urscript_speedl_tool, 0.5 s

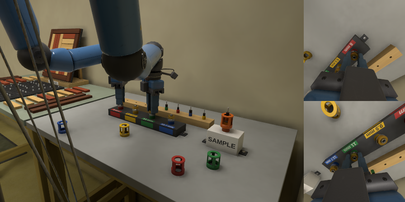R 3 284 802, 0 100 0, -47 0 88, 23. L -140 284 912, 0 100 0, 13 0 99, 24. Base. Camera 1203, 0 30 95, 100 0 0

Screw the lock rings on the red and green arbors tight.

speedl(in_tool([0.000, -0.001, 0.000, 0.00, -0.01, 2.09]), a=5) # right
rq_move(255) # right
speedl(in_tool([0.000, -0.001, 0.001, -0.01, 0.00, 2.09]), a=5) # left
rq_move(255) # left
set_base([0.000, 0.000, 0.000])
